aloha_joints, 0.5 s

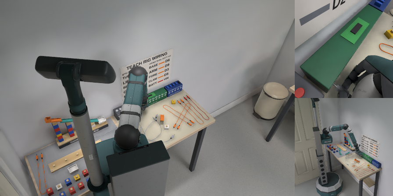R joints 27 71 88 2 53, 582 -220 34, 14 47 -87, 29 -86 -41, 0, tips 18 37 105, 19 58 107, 7 45 62. Torso joints 796. Base. Camera -613 160 1449, 66 -24 -71, -34 -94 1
[0.463, 1.237, 1.531, 0.043, 0.930, 0.00, 0.018, 0.037, 0.105, 0.019, 0.058, 0.107, 0.007, 0.045, 0.062, 0.796, 0.000, 0.000, 0.000]

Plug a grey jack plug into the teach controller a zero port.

[0.460, 1.238, 1.526, 0.046, 0.938, 0.00, 0.020, 0.050, 0.098, 0.021, 0.045, 0.098, 0.007, 0.045, 0.062, 0.796, 0.000, 0.000, 0.000]
